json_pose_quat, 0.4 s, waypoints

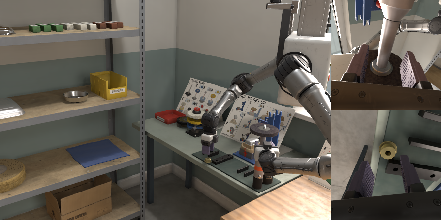R 428 -59 70, 0 1 -100, -10 -99 -1, 46. L 120 126 237, 30 -96 0, 96 30 0, 54. Base. Camera -45 1590 888, 38 -86 -33, -91 -41 2
{"right": {"position": [0.428, -0.059, 0.070], "rotation": [0.003, -0.999, 0.051, -0.002], "gripper": 0.046}, "left": {"position": [0.120, 0.126, 0.237], "rotation": [0.569, 0.418, 0.569, -0.421], "gripper": 0.054}, "base": [0.000, 0.000, 0.000]}

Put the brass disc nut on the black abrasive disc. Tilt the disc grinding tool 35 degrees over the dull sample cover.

{"right": {"position": [0.427, -0.065, 0.018], "rotation": [-0.001, -0.999, 0.040, -0.001]}, "left": {"position": [0.132, 0.085, 0.238]}}
